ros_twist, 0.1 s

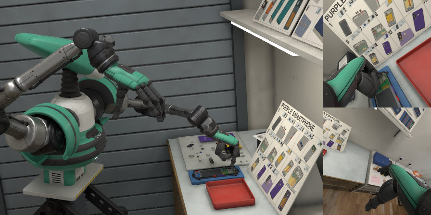R 415 -413 1301, 0 0 -100, 100 0 0, 96, tips 15 -12 123, 21 106 124, 4 106 125, -13 107 122, -28 104 102. L 535 241 905, 1 0 -100, -95 -31 -1, 0, tips 21 -44 85, 16 -54 126, 6 -44 75, -10 -40 66, -22 -39 60. Base. Camera 797 -1554 1650, -26 93 -27, 96 25 -9

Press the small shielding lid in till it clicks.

right_twist: {linear: {x: 0.000, y: 0.000, z: 0.000}, angular: {x: 0.00, y: 0.00, z: 0.00}}
right_gripper: {position: 0.096}
right_thumb: {thumb_x: 0.000, thumb_y: 0.000, thumb_z: 0.000}
right_index: {index_x: 0.000, index_y: 0.000, index_z: 0.000}
right_middle: {middle_x: 0.000, middle_y: 0.000, middle_z: 0.000}
right_ring: {ring_x: 0.000, ring_y: 0.000, ring_z: 0.000}
right_little: {little_x: 0.000, little_y: 0.000, little_z: 0.000}
left_twist: {linear: {x: 0.000, y: 0.000, z: 0.000}, angular: {x: 0.00, y: 0.00, z: 0.00}}
left_gripper: {position: 0.046}
left_thumb: {thumb_x: -0.025, thumb_y: 0.278, thumb_z: 0.075}
left_index: {index_x: 0.001, index_y: -0.215, index_z: -0.035}
left_middle: {middle_x: 0.000, middle_y: 0.000, middle_z: 0.000}
left_ring: {ring_x: 0.000, ring_y: 0.000, ring_z: 0.000}
left_little: {little_x: 0.010, little_y: 0.000, little_z: 0.001}
cmd_vel: {linear: {x: 0.000, y: 0.000}, angular: {z: 0.00}}
